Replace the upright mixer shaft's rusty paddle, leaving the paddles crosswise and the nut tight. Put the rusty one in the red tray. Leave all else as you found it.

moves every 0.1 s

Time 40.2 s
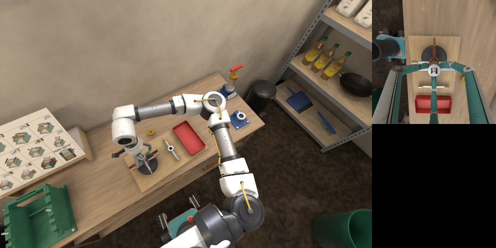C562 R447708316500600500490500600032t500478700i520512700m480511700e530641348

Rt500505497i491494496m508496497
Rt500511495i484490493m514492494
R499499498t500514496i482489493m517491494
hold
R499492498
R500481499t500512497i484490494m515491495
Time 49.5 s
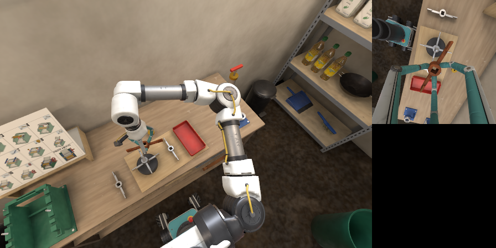C562 R458679323500600500470500595029t500480698i520512699m483511699e541627346

R552482533500525500500e562487496
R554492534500525499500e562493495
R554500535500525499500e561501494
R553508533500524499500t500519494i473483489e557511494
R551517533500524500500e556518493
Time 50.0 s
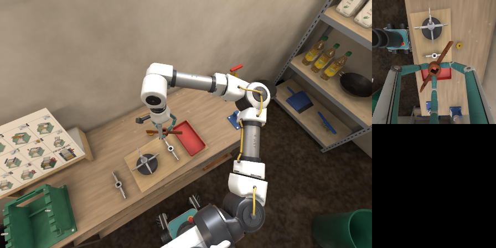C562 R480676337500600499506501600029t500480698i520512699m483511699e566625345

R548526531501525500500e553520491
R545534529501525499500e548523490
R541541525500525499500e542523490
R535547522500524499500
R529553518500525500500
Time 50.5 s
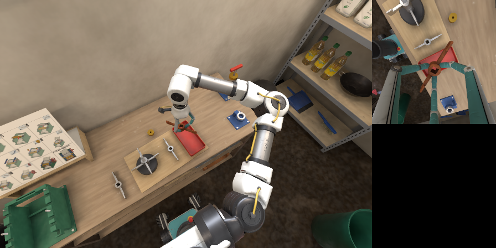C562 R498692350500600499541500591029t500479698i520512699m483511699e585634341

R523557514501525500500
R518560510501525500500
R513560507500524500500
R509556504500524500500
R505547502500525500500
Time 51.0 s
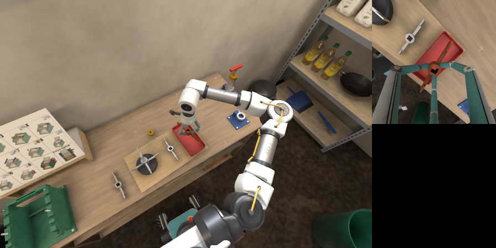C562 R505715355500600499568501573029t500479698i520512699m483511699e593645338

R502533500501520500500
R500518499501513500500
hold
hold
R499498498500500500500i473482488
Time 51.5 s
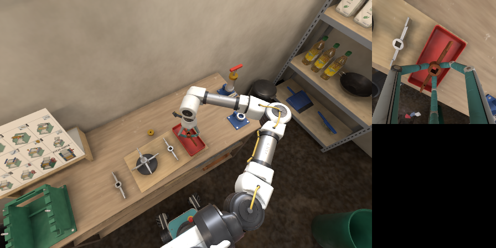C562 R506726356500600500583500556029t500479698i520512699m483511699e593648338

hold
R499499498
R499507498
R499516498
R499523498
R499524498
